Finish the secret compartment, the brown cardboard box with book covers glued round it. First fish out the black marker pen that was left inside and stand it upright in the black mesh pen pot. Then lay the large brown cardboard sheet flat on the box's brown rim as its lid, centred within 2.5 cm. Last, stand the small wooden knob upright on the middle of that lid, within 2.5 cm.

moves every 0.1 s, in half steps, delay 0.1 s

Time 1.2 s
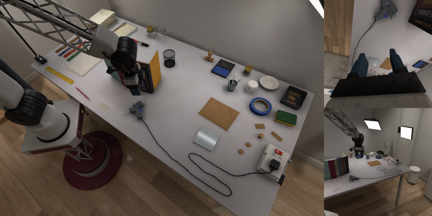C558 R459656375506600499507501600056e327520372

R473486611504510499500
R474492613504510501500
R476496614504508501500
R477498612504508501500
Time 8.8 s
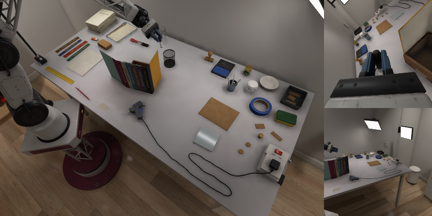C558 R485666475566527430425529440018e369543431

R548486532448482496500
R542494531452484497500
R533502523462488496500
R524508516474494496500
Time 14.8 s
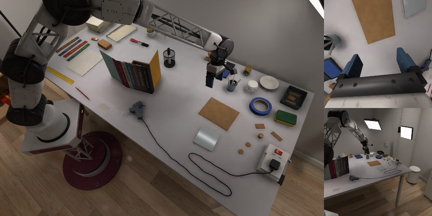C558 R558689400497596472433477429087e423564393

R559562434537492498500
R549578447531492499500
R532576460518496501500
R520558473508500501500
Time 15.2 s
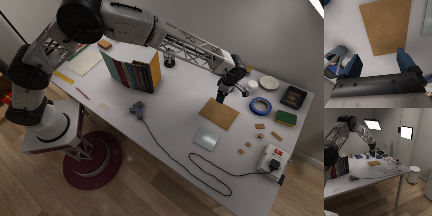C558 R569703387499600496437496422087e433574381

R510532487
hold
R500500502
hold
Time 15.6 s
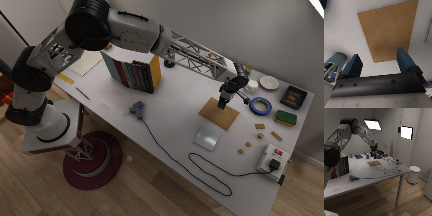C558 R571708384498600498437497423087e438579378

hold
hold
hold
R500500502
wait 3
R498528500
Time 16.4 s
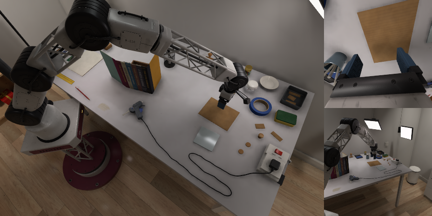C558 R571709385498600498437497423087e437579379

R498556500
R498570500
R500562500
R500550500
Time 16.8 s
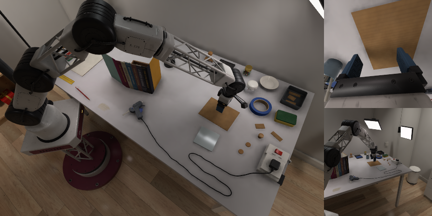C558 R571719385498600498437497423087e440583379

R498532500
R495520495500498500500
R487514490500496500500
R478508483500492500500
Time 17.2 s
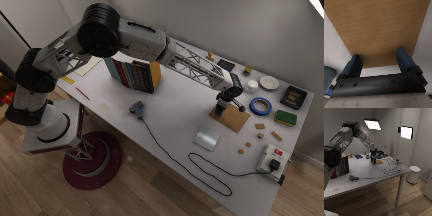C558 R570726384498600498438497422087e443587379

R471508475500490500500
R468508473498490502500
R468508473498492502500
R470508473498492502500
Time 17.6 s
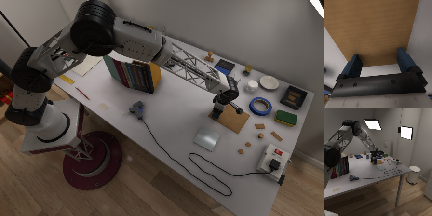C558 R565726380499600499443498418087e440583376

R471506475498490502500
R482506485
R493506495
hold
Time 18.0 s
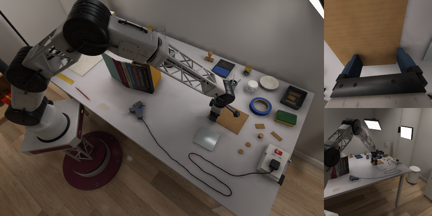C558 R560726376500600499446499416087e437580374

hold
R506484499
R520466501495502503500
R555466509496508501500
R587486513498510500500
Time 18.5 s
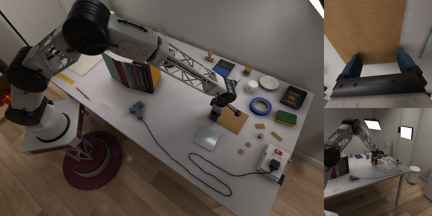C558 R562723376499600498446498416087e437579374

R595502515500512500500
R585506513500510500500
R551516508500506500500
R518528501
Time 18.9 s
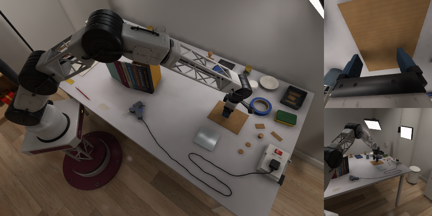C558 R580721378498600498440497420087e447591376

R501524496
R495516493
R485506492
R475504490500498500500
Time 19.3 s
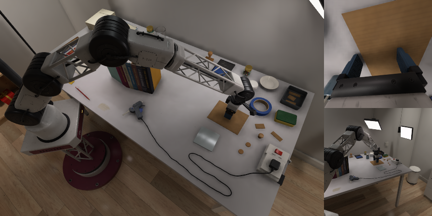C558 R582726378498600498439497421087e449595375

R467504493500496500500e486470496
R464502496500496500500
R464502498500496500500
R464502498500494500500
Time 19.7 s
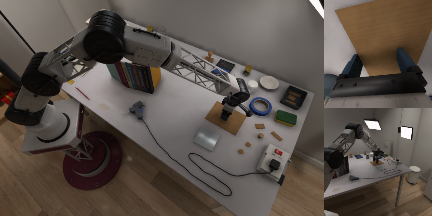C558 R576726376498600497441497420087e446590375

R464502498500494500500
R464502498
R464502496502496500500
R464502496502494500500
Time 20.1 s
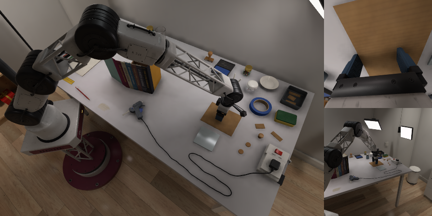C558 R568726376498600497443497418087e442585375

R466502499
R470504499500496500500
R480502499
hold
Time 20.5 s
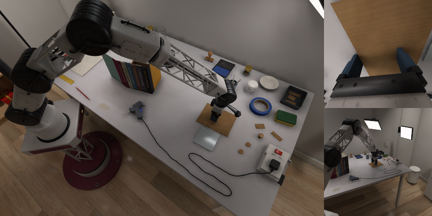C558 R561726376498600497446497416087e439580374

hold
hold
R498504502498504502500
R496506501496506501500
R494504497495508503500
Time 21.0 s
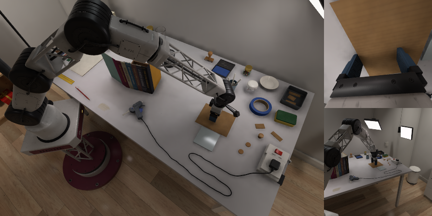C558 R560726376498600497446496416087e438580374

R493504493495508505500
R492506489
R490504486496502501500
R492494487
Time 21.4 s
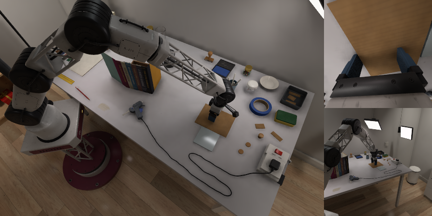C558 R559726375496600495443494418087e438579375

R494482489
R496470489495500495500
R494464487490500488500
R490464484485498479500
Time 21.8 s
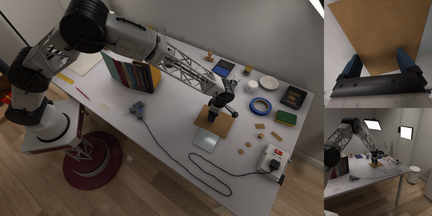C558 R557723372497600493442493419087e435576374

R489464482480498475500
R487464478478498470500
R486464476478496470500
R486462476482496475500
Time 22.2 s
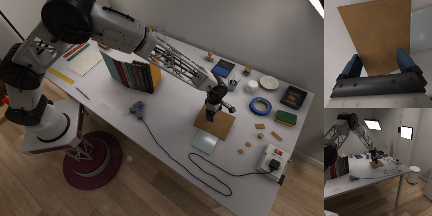C558 R555715368515597480442492419087e427568375

R486460474483498481500
R482460471483500491500
R482460471483500503500
R486466476480500513500
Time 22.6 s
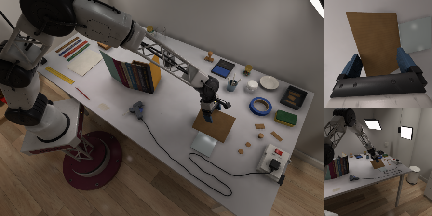C558 R552707363528590468442490419087e418560375

R489472480477500517500
R494480487475496518500
R497486491473494520500
R499494494470494522500
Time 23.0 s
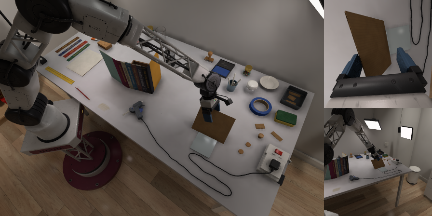C558 R549701358520587454445471421087e417559376

R502494498472494522500
R502500500478500525500
R500504500484508528500
R498508500494512527500
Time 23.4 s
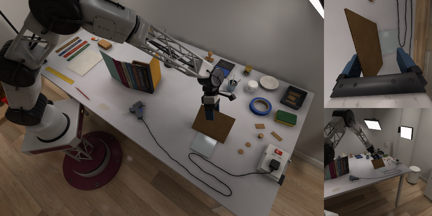C558 R549700358507579439455448428087e422564380

R498512500504516525500
R498512498509520524500
R496512497513520522500
R498506498513520520500
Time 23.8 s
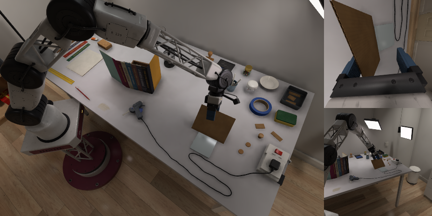C558 R549702358485578439458440432087e430571380

R500504500513518520500
R500504502508510513500
hold
hold
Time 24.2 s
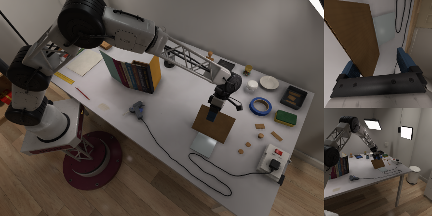C558 R548703358468580449458440432087e435575377

hold
hold
R500502500
hold
R500502498
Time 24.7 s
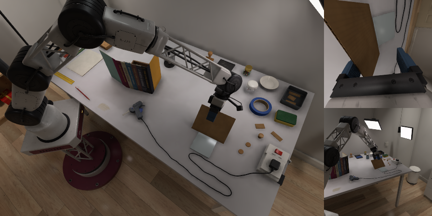C558 R548703357468580449458440432087e435575377

R501502496
hold
hold
hold
R502500502500500500460
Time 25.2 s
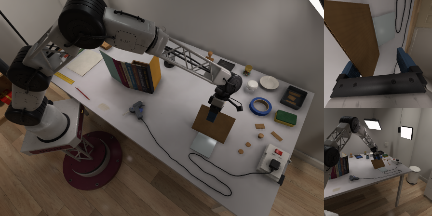C558 R549703357468580449458440432087e435576377

R502498502500500500460
R503498505500500500460
R505498509500500500460
R506498511500500500460
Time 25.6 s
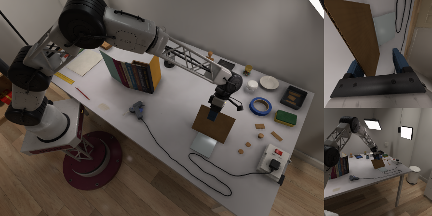C558 R549703358468580449458440432061e435576377

R506496511500500500460
R507498509500500500460
R505498507
R503498505
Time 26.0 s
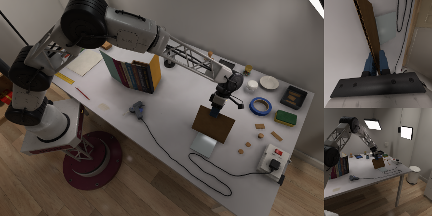C558 R550703360468580449458440432004e436576378

hold
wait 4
R500498500
hold
hold
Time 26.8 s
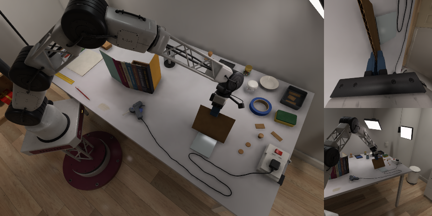C558 R551702360468580449458440432003e436576379

hold
R501470508
R497440520498500502500
R480420537491498505500
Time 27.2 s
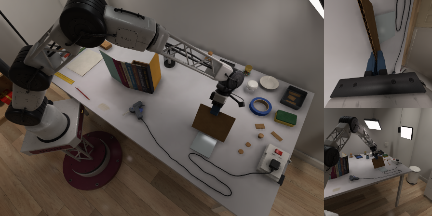C558 R551698362468580449458440432003e435576379

R456422550487496508500
R445416556482494509500
R442416558482494509500
R442418558482494509500
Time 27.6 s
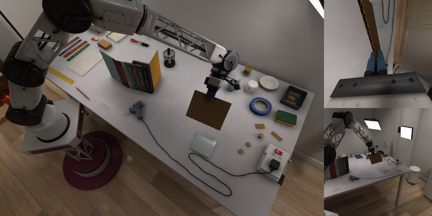C558 R542681372466572440464431437003e426566385

R442418558482496511500
R440422560484496512500
R438426563484496510500
R433432569487496508500
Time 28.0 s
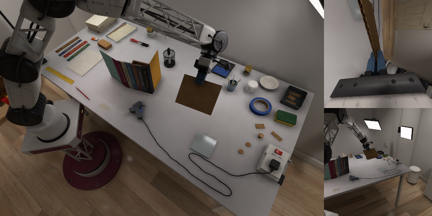C558 R529663385464562430471422445003e415557392

R430444570487496508500
R428452574489496506500
R425462578491496505500
R425470581493498503500
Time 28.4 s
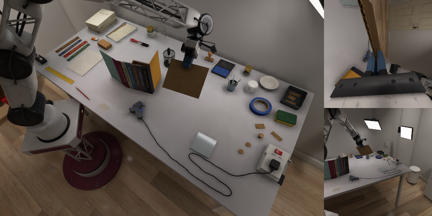C558 R514652400465554424476416451003e403549399

R425478581495498503500
R422486583497498504500
R422490583498498502500
R420492583498498502500
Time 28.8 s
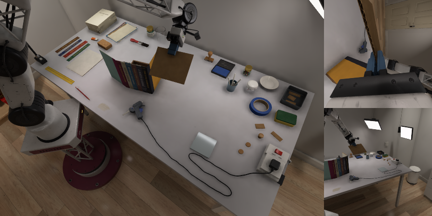C558 R498647417465551421479414453003e392543405

R420492583
R420492585500498502500
R422492585498498502500
R422494583
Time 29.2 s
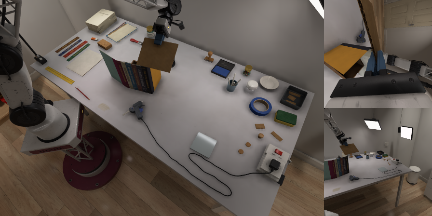C558 R481645435467550420481413454003e381539411

R422492583498500502500
R420492585
R420494585500498502500
R422498583498498502500
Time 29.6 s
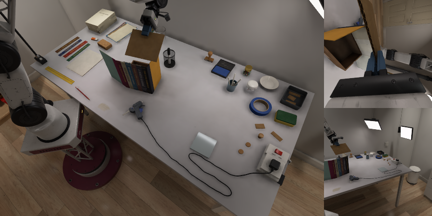C558 R464644453467548419482412455003e373537416

R427508580
R444544564496500501500
R465580541493500503500
R487606518493500505500
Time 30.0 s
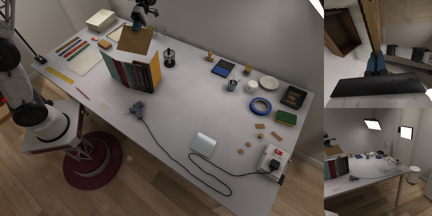C558 R451649468468546417483411458003e368537423

R501612504493500503500
R507612497493500503500
R509610495493500503500
R507588497494500501500
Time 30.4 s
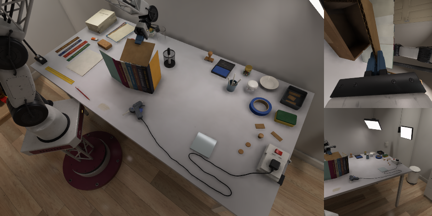C558 R450673469467540415486408463003e378547434

R504564499496500501500e536528530
R502534498
R500512498
hold
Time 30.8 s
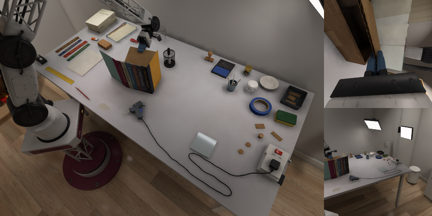C558 R451684468466537414487407465003e386554440

hold
R508506489
R516514478500502500500
R518518474
R516518478500502500500
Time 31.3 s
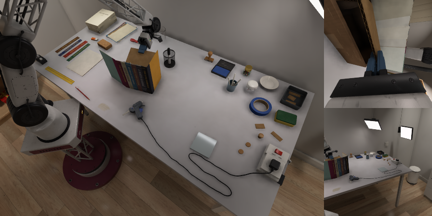C558 R453686466466537414486407465003e387554439

R508518487
R503516494
R500510500
hold
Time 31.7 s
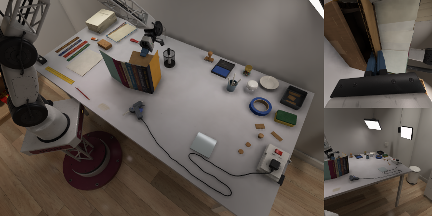C558 R455689463465537414486407465003e390556439

R500500500
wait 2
R500500500500500500540
R500500500500500500540
R500500500500500500540
